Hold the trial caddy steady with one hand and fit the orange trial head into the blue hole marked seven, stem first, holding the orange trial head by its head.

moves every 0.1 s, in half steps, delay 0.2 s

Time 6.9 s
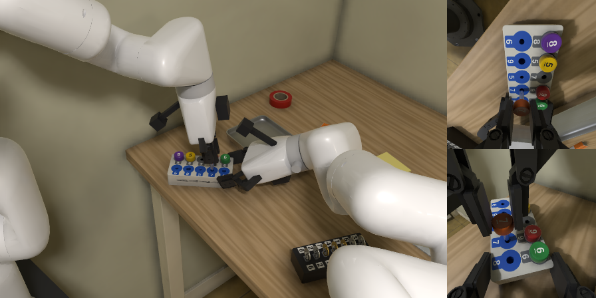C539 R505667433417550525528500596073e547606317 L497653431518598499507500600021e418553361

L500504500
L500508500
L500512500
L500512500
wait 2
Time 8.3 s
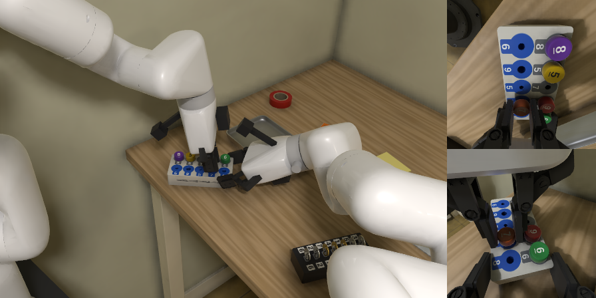C539 R505667433417550525528500596073e547606317 L497660431518598499507500600021e418554366

hold
hold
L500502500500500500510
L500500500500500500507
hold
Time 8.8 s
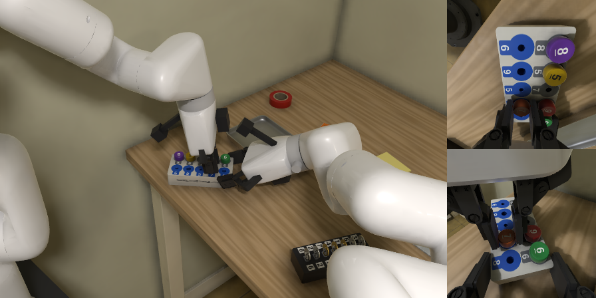C539 R506667433417550525528500596073e547606317 L497661431518598498507500600023e418554367

R498500499500500500515 L500496500
L500488500
L499476502500500500525
L499454502
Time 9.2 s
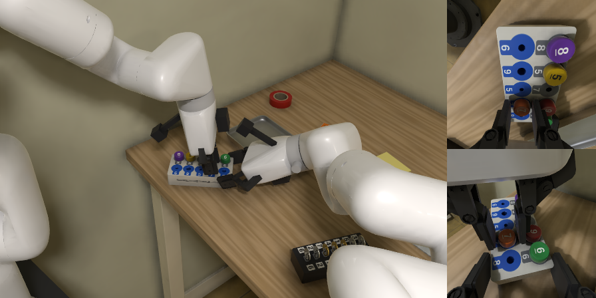C539 R505668433417550525528500596087e547605317 L497660431518598498507500600028e418553366

R503498499 L500436500500500500540
R511492497 L503422499500500500534e511498444
R521484496 L500428500500500500524
R534470492 L500446500
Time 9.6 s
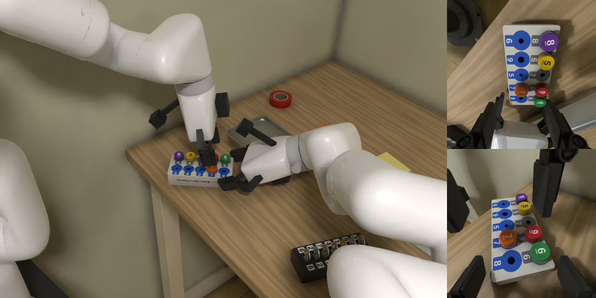C539 R506667433417550525528500596089e547605316 L497648431518598499507500600080e419553356

R548458488e513472489 L500466500
R559450485 L500484500
R556450481
R545462486
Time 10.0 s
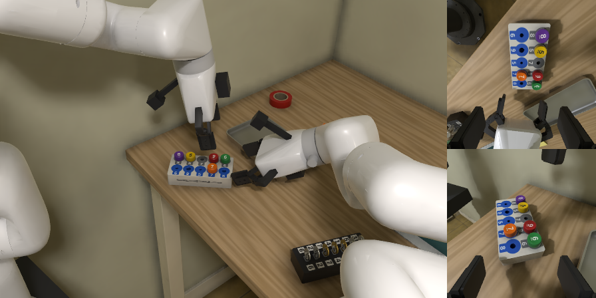C539 R515659430417550525528499596089e550599314 L497639431518598499507499600089e420553351

R530476492
R511490497
hold
hold
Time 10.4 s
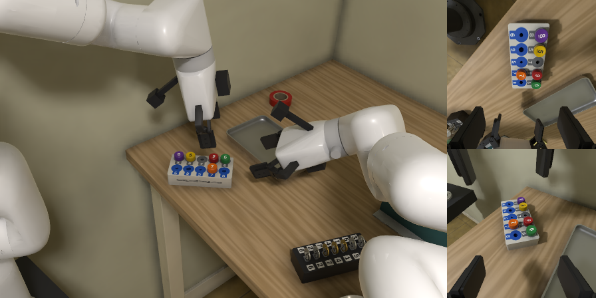C539 R522653428417550525528500596089e553596312 L497639431518598499507500600089e420553352

hold
hold
R500500500
hold
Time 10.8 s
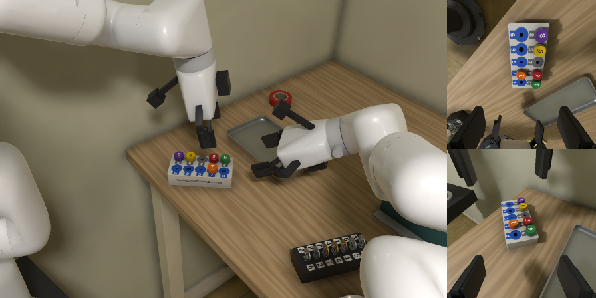C539 R522653428417550525528500596089e553596312 L497639431518598499507500600089e420553352

hold
hold
hold
hold
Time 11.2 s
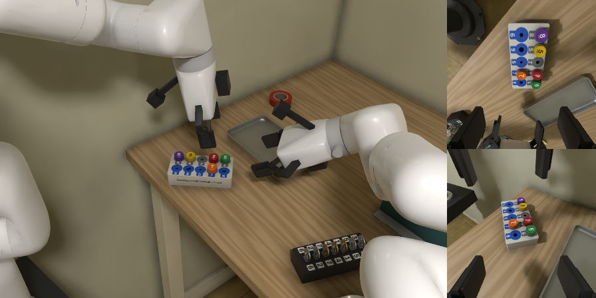C539 R522653428417550525528500596089e553596312 L497639431518598499507500600089e420553352

hold
hold
hold
hold
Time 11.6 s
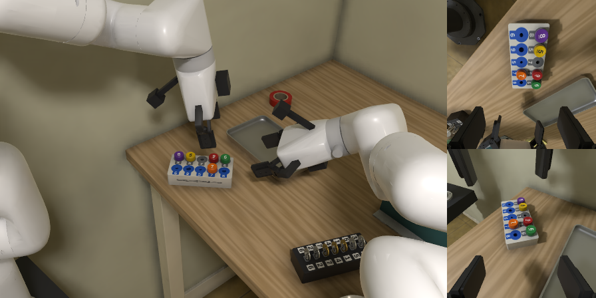C539 R522653428417550525528500596089e553596312 L497639431518598499507500600089e420553352

done
